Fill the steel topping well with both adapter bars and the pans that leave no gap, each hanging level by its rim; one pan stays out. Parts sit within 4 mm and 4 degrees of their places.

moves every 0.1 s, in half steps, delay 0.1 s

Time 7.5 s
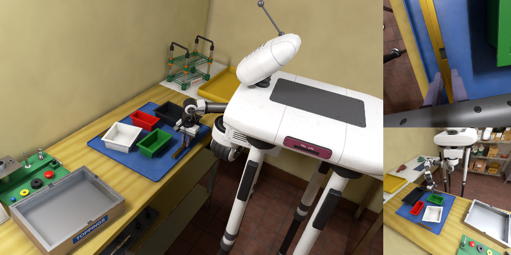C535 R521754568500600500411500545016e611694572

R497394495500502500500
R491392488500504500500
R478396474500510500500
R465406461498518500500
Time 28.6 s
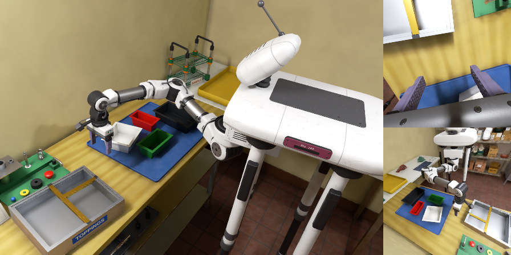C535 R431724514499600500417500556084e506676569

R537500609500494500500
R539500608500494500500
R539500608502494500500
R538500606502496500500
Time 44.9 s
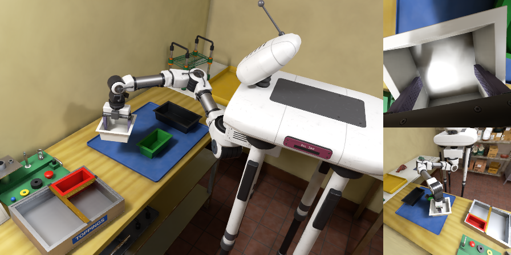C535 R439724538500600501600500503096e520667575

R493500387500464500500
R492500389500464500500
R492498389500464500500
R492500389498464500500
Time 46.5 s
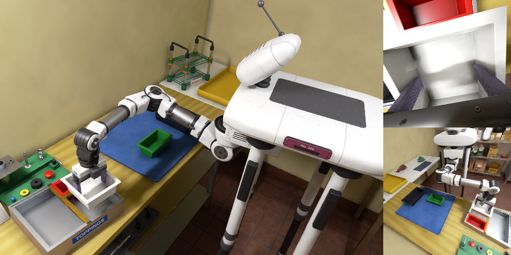C535 R433732456500600500563500578096e479672534

hold
hold
R496528501501500504500
R492558502501500506500
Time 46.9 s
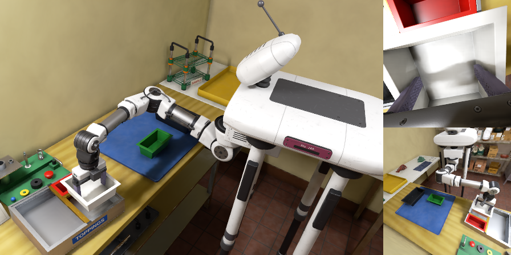C535 R433734456499600500563501578096e479673534

R492574502499500506500
R496570499499500504500
R498556500499500504500
R498540500
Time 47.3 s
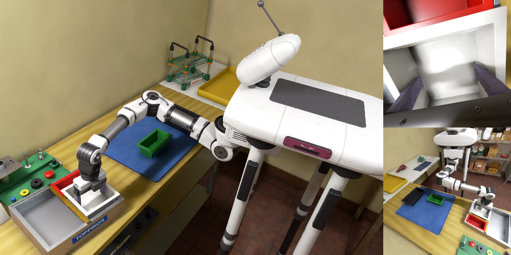C535 R432748456495600500563503578096e478679535

R498524500
R502514500
R506504501
R509500502
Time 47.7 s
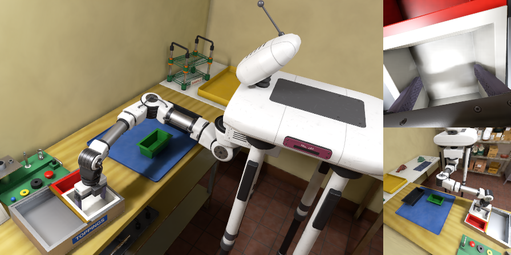C535 R432752456495600500563503578096e477681536

R508502500502500498500
R506504501501500496500
R506506501501500494500
R504506501501500494500
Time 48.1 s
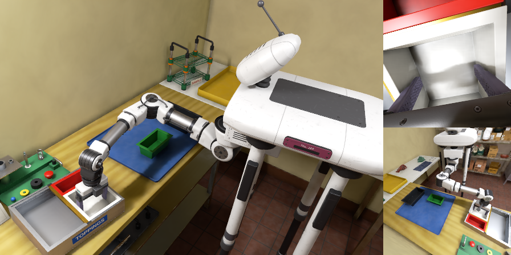C535 R433753456498600500563501578096e477681535

R500504500
R498502500
hold
hold
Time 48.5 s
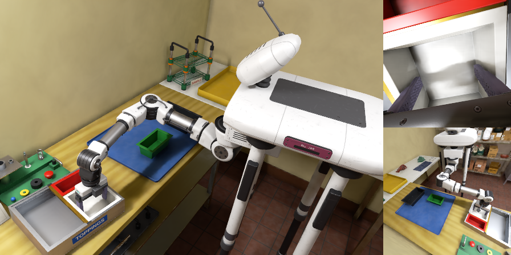C535 R433753456500600500563500578096e477682535

hold
hold
R500502500
hold
hold
R500502500502502500490
R500500500502502500490
R498500500502500500490
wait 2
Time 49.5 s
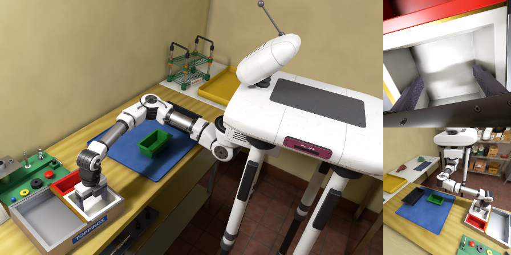C535 R433753456500600500563500578086e477682535

R500500500
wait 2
R500474500
R502444500500500500497e505480503
R503412503
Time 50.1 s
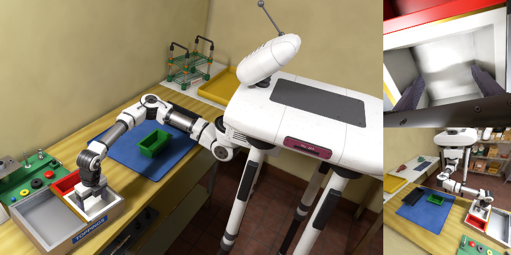C535 R433750456500600500563500578083e477680535

R507400513
R516402535
R528416561
R537444584500498500500
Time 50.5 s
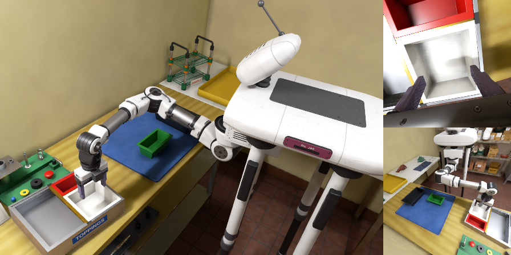C535 R435731461499600501563500578083e483670541

R542470597
R546490604500498498500
R546496606500498498500
R548500606e578510581
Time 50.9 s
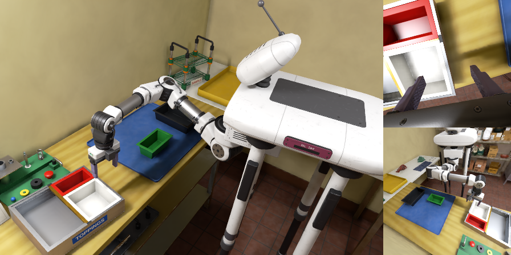C535 R444725481499600500562500578083e497668559

R548502606502498500500
R546502606502498500500
R546500606500498500500
R546500606500498500500
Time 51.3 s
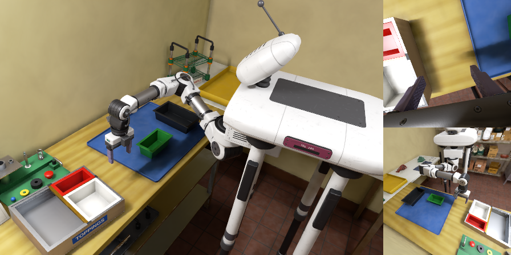C535 R454725503499600500561500579083e516670574

R548500606
R548500606502498498500
R546500606502496498500e599526539
R546502606e597528531
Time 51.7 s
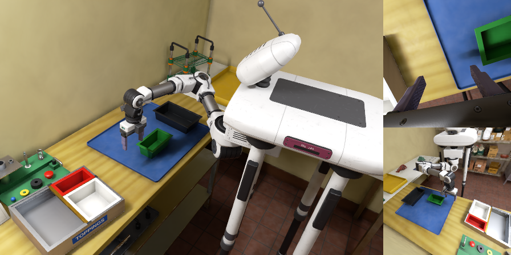C535 R464724525500600500560500580083e537674583

R546502606500498500500
R548500606
R548500606502498500500
R548500606502498500500
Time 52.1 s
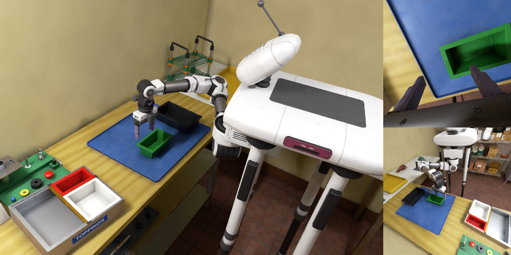C535 R474725547499600500558501581083e557678587

R546500606500498500500
R546500606500498500500
R546500606e573486488
R548500604502498500500e568480485
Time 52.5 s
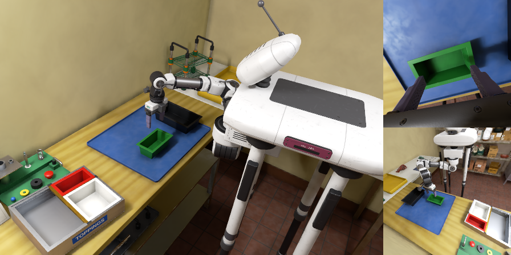C535 R483725569499600500557501582083e573680586

R548498606502498500500e559494487
R548500606e545506490
R546502606500498500500e537510492
R548502604
